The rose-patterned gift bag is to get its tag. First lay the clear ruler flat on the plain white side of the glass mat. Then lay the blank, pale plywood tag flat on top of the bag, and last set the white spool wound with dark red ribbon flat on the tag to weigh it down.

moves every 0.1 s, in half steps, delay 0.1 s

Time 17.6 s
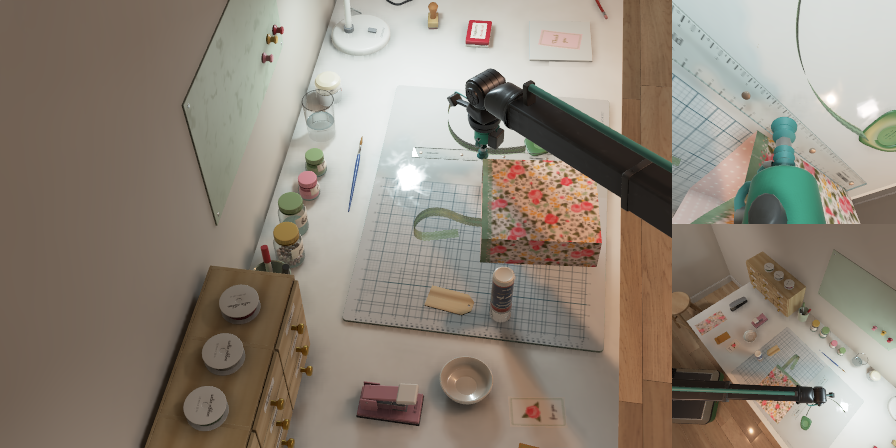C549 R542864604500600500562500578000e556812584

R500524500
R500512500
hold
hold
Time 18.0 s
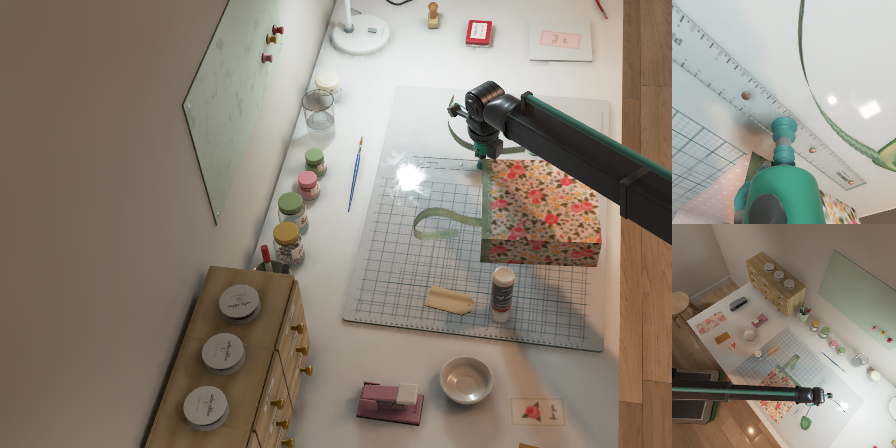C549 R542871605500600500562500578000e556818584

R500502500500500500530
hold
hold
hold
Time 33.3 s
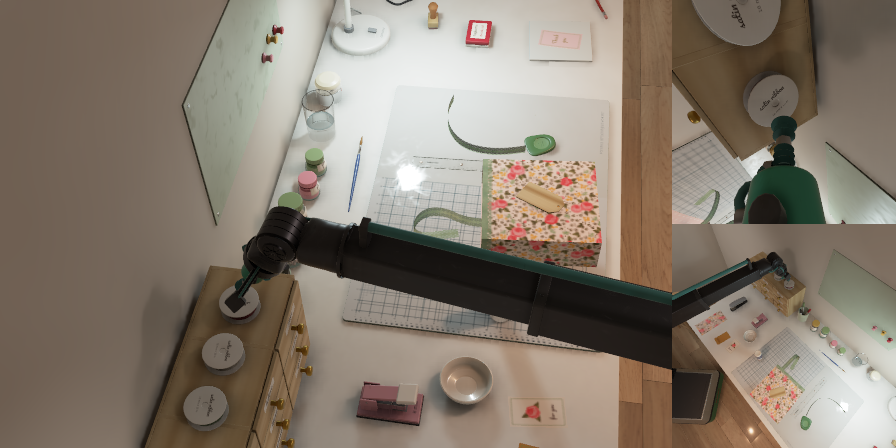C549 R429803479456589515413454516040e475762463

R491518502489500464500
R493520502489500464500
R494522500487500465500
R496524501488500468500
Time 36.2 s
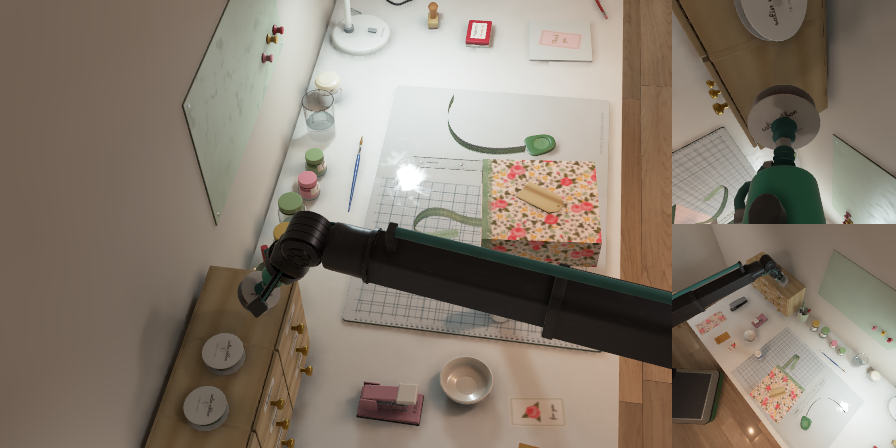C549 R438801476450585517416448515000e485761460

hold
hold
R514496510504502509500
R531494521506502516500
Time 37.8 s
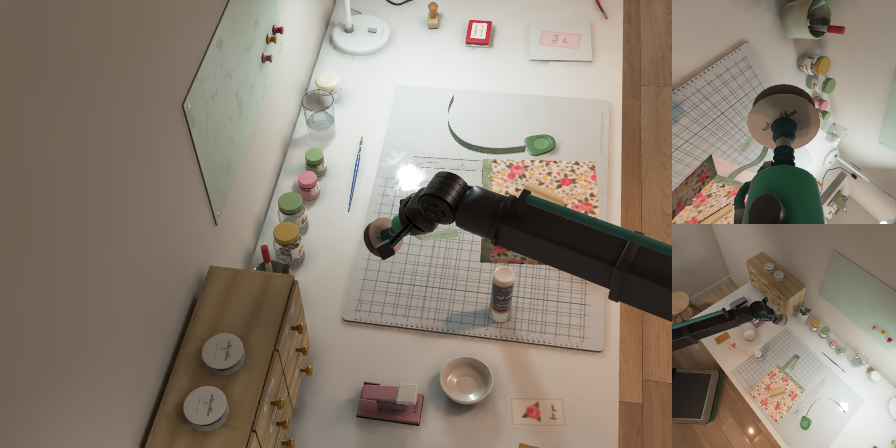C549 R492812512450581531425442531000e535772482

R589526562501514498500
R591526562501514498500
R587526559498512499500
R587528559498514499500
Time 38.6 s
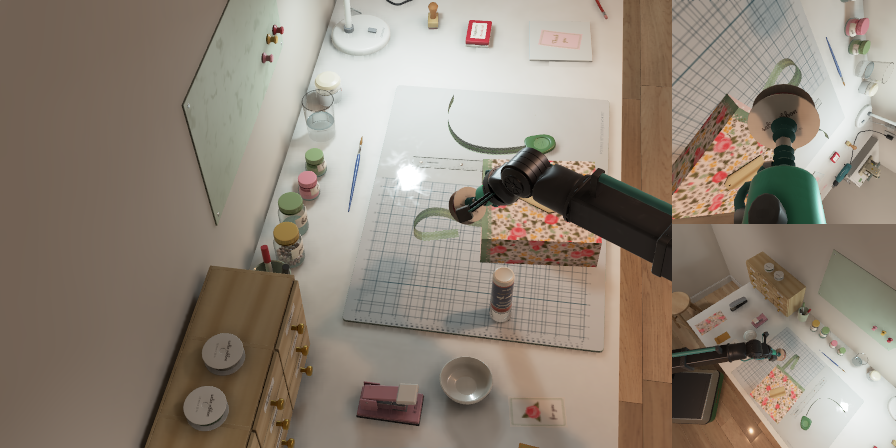C549 R531824538458582539432443546000e567783501

R582530556491514489500
R575528552482512483500
R566526547475510477500
R556524538472510474500
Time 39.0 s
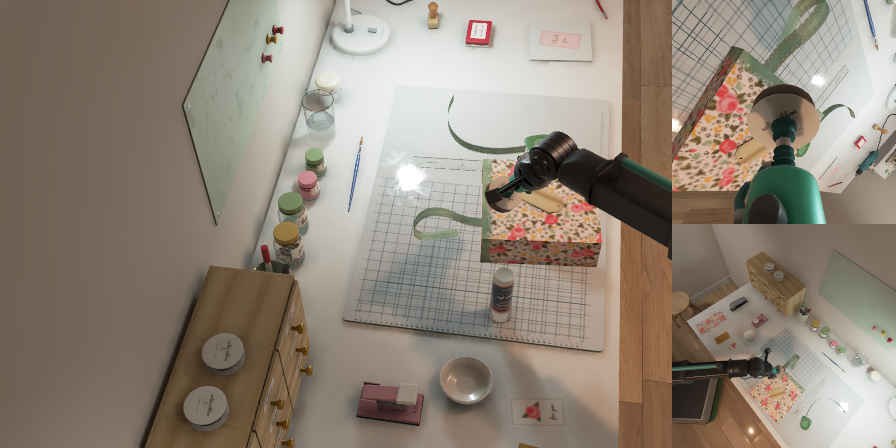C549 R548831549469588535432454557000e579786512

R551524535471510476500
R547526534471508476500
R551530535470508475500
R549534534471508477500
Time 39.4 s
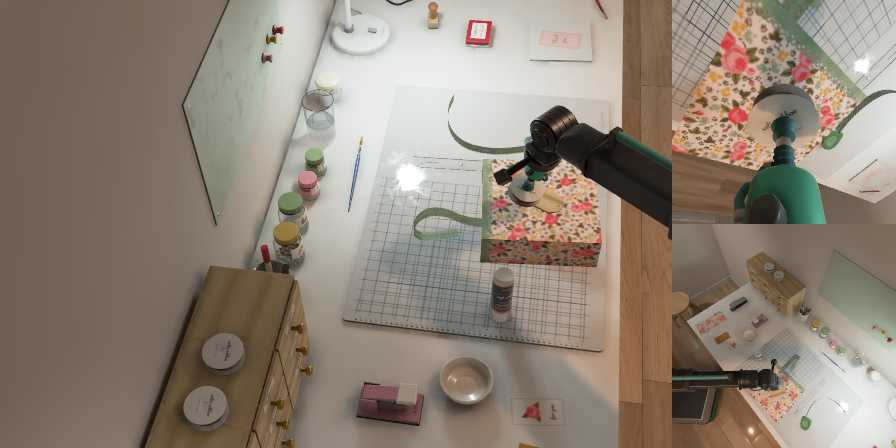C549 R560836557488598516430480569000e581787528

R538540527478506483500
R528546520483504487500
R516538509
R504522501499502498500
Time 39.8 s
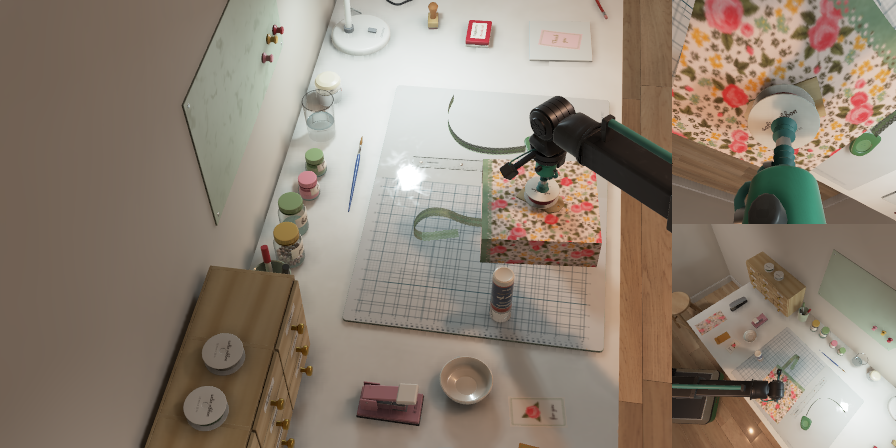C549 R567845562500600500432500573000e582794541

R500510500
R500504500500500500500
R500500500
hold
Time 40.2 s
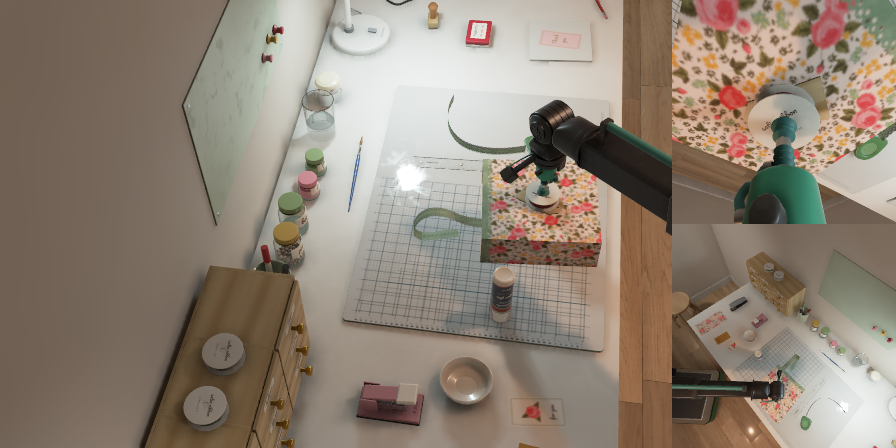C549 R568848562500600500432500574000e582796542

hold
hold
R500500500500500500530
hold
hold
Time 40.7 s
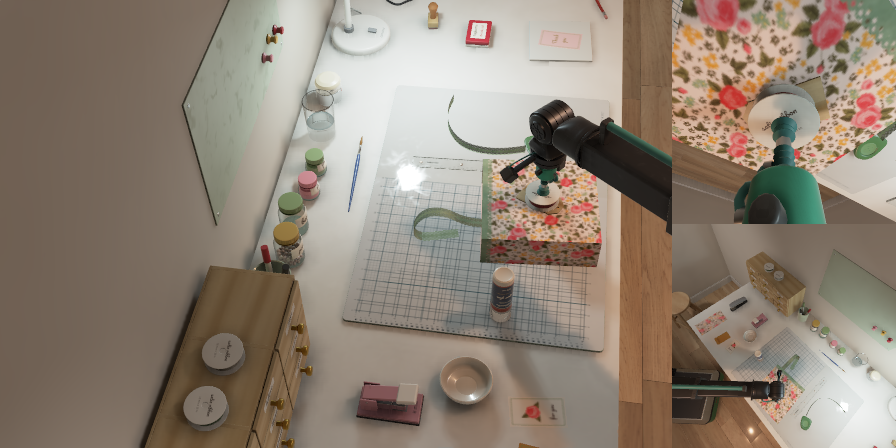C549 R568847562500600500432500574000e582796542

hold
hold
hold
hold
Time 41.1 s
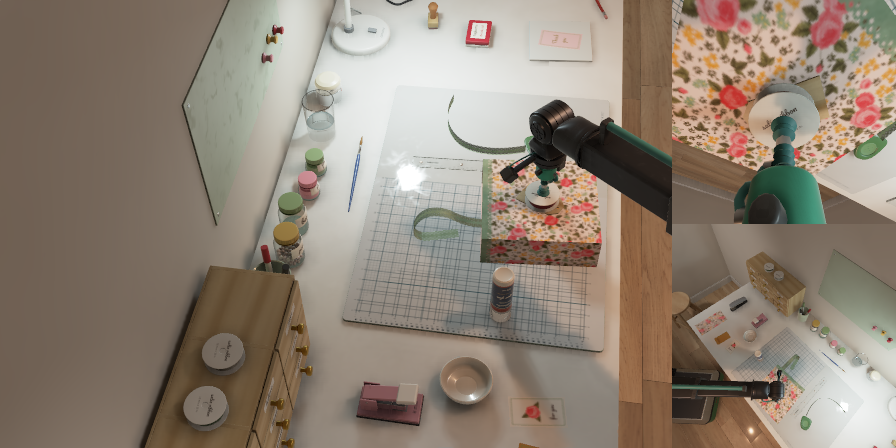C549 R568847562500600500432500574040e582796542

hold
R500490500502500501500
R500470500505500504500
R503450497512500510500
R506440493520500516500
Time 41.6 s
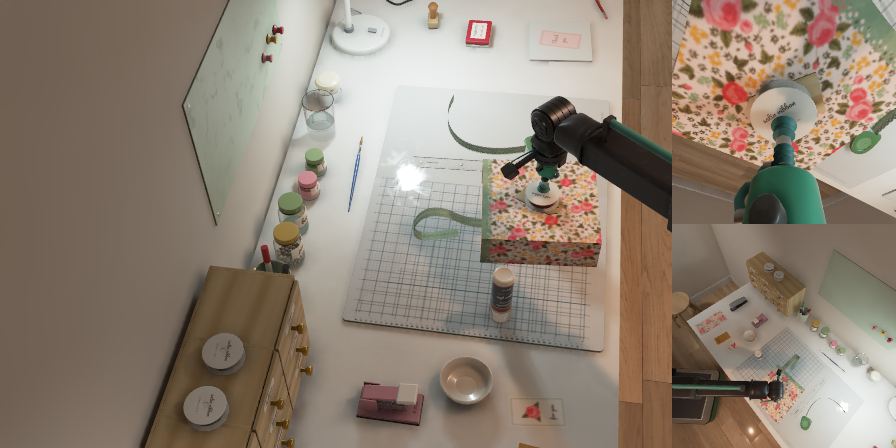C549 R568843562498600503432496574040e582794541

R507440490526500520500
R510446486528500520500
R511450484528500520500
R513452483528500518500
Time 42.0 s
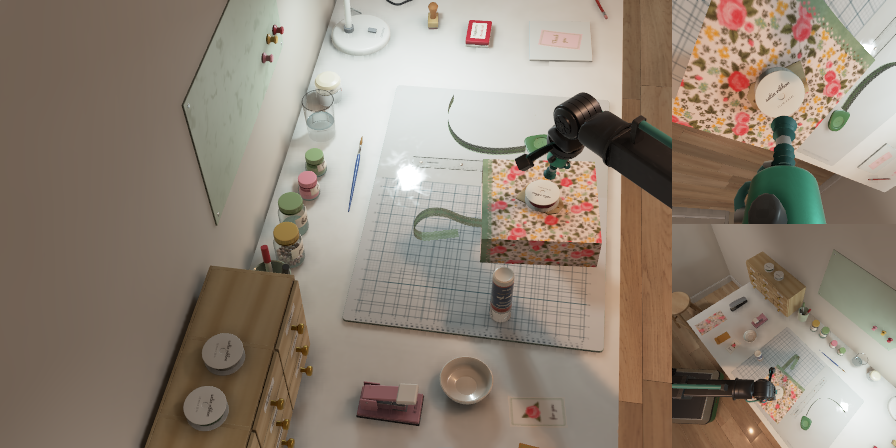C549 R569831560484596522435473571040e590784530

R514452481526500518500
R514450479526500520500
R516450480524500517500
R514458481517500513500
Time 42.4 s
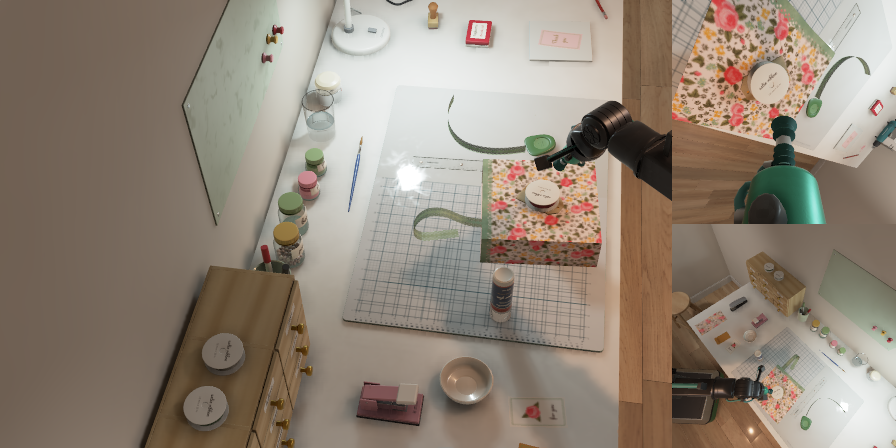C549 R572820555472587540440451563040e599778517

R508474488510500507500
R504488495505500504500
hold
hold
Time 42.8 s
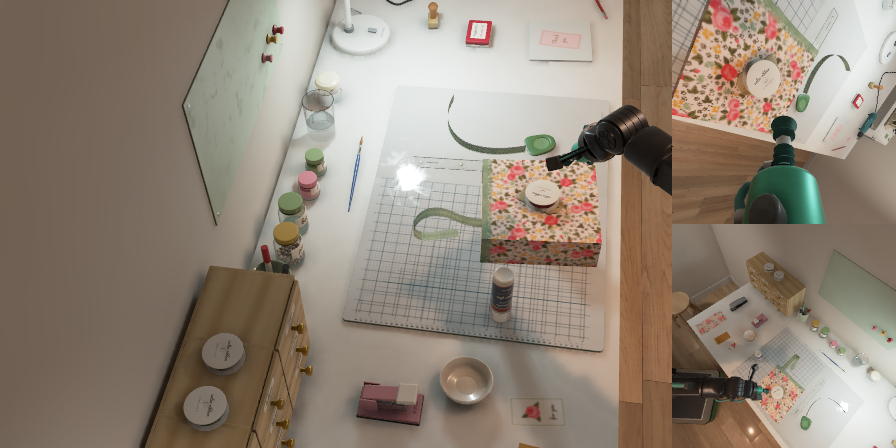C549 R574815553468583546442444560040e604775510

hold
hold
hold
hold
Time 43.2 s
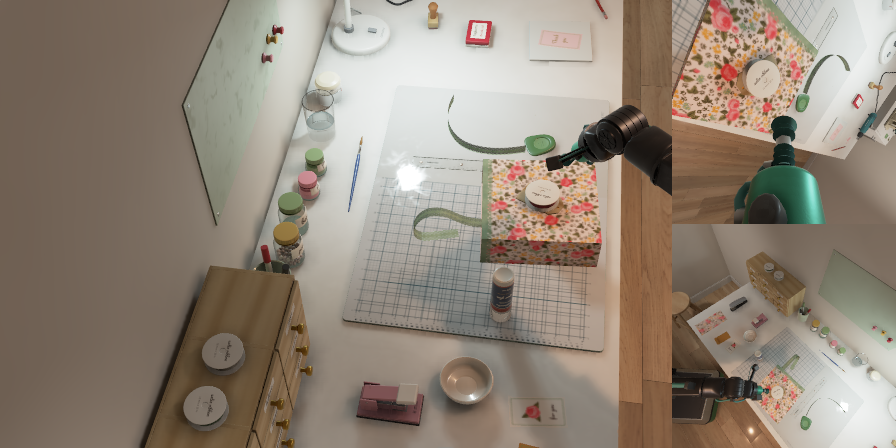C549 R574815553468583546442444560040e604775510

hold
hold
hold
hold
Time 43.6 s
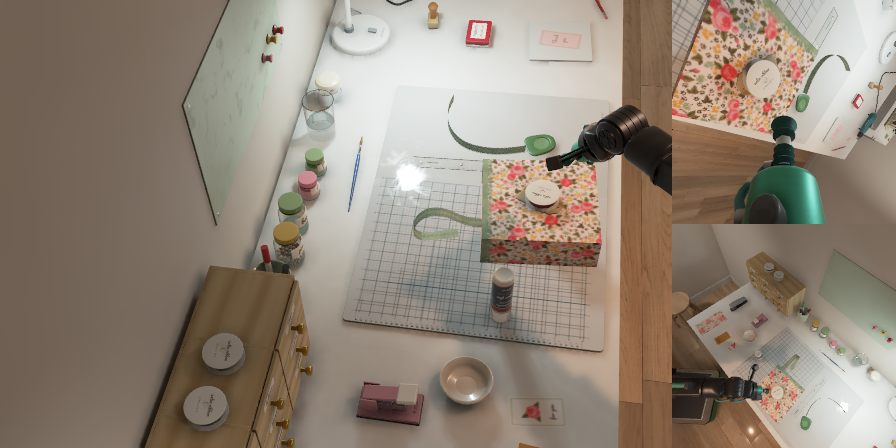C549 R574815553468583546442444560040e604775510

done
